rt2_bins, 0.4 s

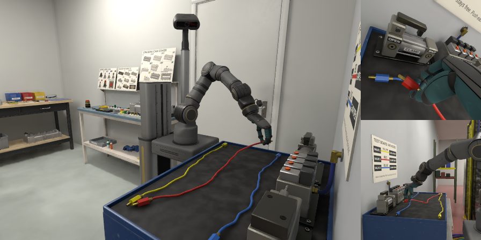R 494 -78 78, 9 18 -98, 81 -58 -3, 10, tips 13 27 104, 18 51 106, 4 48 105. Base. Camera 697 -897 324, -59 78 -20, 80 60 0

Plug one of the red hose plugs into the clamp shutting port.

0 130 101 123 123 125 52 255 128 128 128 128 128 128 128 128 128 128 128 128
